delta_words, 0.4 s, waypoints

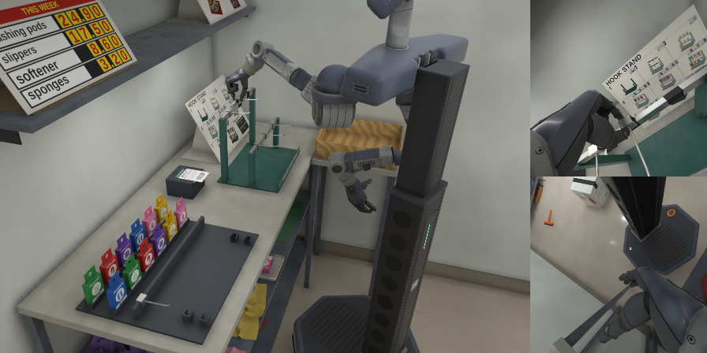R 440 966 1491, 68 43 59, 8 76 -65, 96, tips 15 -12 123, 21 106 124, 4 106 125, -13 107 122, -28 104 102. L -107 636 1697, -2 100 1, 94 2 -34, 6, tips 19 -31 124, 19 -59 126, 6 -45 63, -10 -43 56, -22 -42 51. Base. Camera 944, 1 51 86, 100 -1 0

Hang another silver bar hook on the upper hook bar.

R right 0 tipaway 0 L down 12 close 6t502480493i501520492m500500500r499500500l501501500 B500500500
